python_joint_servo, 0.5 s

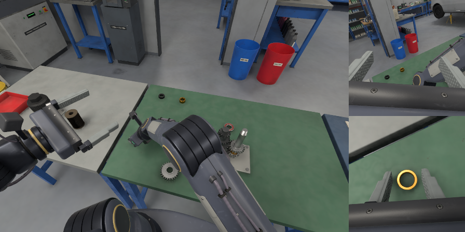R joints -60 75 -21 76 64 19 108, 441 319 26, 23 57 -79, 93 -37 0, 48. L joints 29 -43 -23 136 63 68 54, 278 280 393, 89 -45 -7, -45 -84 -30, 110. Torso joints 539. Base. Camera 47 22 700, 64 17 -75, 26 -97 0
right.servo_j([-1.047, 1.315, -0.363, 1.322, 1.122, 0.331, 1.877])
right.gripper.move(0.048)
left.servo_j([0.507, -0.754, -0.402, 2.372, 1.094, 1.192, 0.940])
left.gripper.move(0.110)
torso.move(0.539)
base.move(0.000, 0.000, 0.000)

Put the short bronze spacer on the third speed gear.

right.servo_j([-1.031, 1.329, -0.341, 1.318, 1.131, 0.311, 1.854])
right.gripper.move(0.008)
